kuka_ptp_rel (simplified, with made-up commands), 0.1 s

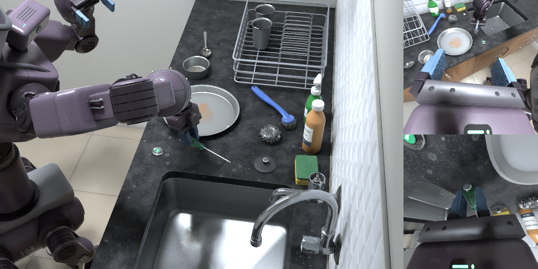R joints -9 128 20 126 -90 63 -51, 551 -387 64, 8 -25 -96, 96 29 0, 21. L joints 80 28 0 143 -103 94 14, 491 33 316, 24 -90 -37, -97 -21 -11, 94. Torso joints 119. Camera -43 -1399 1210, 38 61 -69, 83 -56 -3

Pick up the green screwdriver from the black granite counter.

R: PTP_REL {A1 -0.57, A2 0.59, A3 0.59, A4 -3.60, A5 1.58, A6 -0.72, A7 -1.40}
R: GRIP(0.8)
L: PTP_REL {A1 -0.09, A2 0.02, A3 0.07, A4 -0.02, A5 0.05, A6 -0.02, A7 -0.09}
